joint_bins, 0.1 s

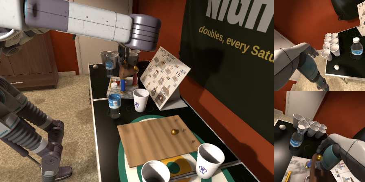R joints 104 10 -102 102 50 -51 47, 585 278 178, 2 0 -100, 53 85 1, 33, tips 22 32 153, 33 85 155, 9 85 154. L joints -15 31 62 143 48 -90 22, 314 580 284, 2 2 -100, -87 -50 -3, 119, tips 21 14 152, 30 -130 154, 6 -130 154. Torso joints 475. Base. Camera 333 -846 624, 26 81 -52, 96 -28 5

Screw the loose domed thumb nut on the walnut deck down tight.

132 128 124 124 150 139 96 71 128 128 128 128 128 128 128 128 128 128 128 128 128 128 128 128 255 128 128 128 128 128 128 128 128 128 128 128 128 128
